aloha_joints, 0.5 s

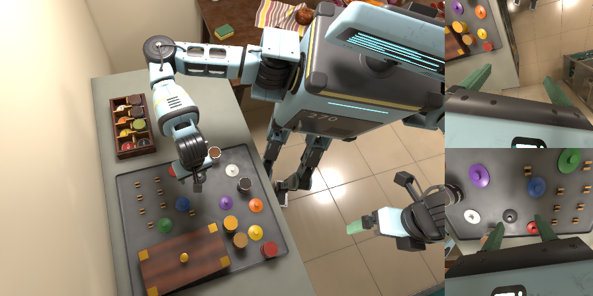R joints 114 91 -102 125 -93 86 -1, 333 -440 117, 0 0 -100, 58 -82 0, 64. L joints 124 10 -76 76 -77 109 -110, 480 20 356, 0 0 -100, 0 100 0, 110. Torso joints 474. Base. Camera 633 -360 946, -45 0 -89, -15 99 8
[2.164, 0.177, -1.335, 1.329, -1.350, 1.904, -1.915, 1.00, 1.993, 1.583, -1.788, 2.174, -1.629, 1.497, -0.021, 0.58, 0.474, 0.000, 0.000, 0.000]

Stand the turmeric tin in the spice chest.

[2.162, 0.177, -1.336, 1.329, -1.350, 1.903, -1.916, 1.00, 2.051, 1.371, -1.866, 2.125, -1.603, 1.450, -0.246, 0.58, 0.474, 0.000, 0.000, 0.000]
